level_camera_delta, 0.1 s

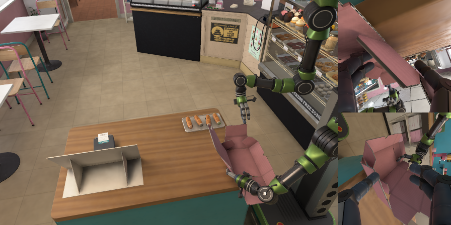R 401 946 1118, 6 52 -85, -10 -85 -52, 55, tips 0 -37 146, 12 35 146, -12 35 147. L 307 1082 843, -9 52 85, -93 -35 11, 75, tips 0 46 146, 12 -46 146, -12 -45 147. Base. Camera 1123, -3 62 79, 100 4 0

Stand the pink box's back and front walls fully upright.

R541515483524523489500t500499500i500500500m500500500 L503508503499500504506t500499500i500488500m500500500 B500500500
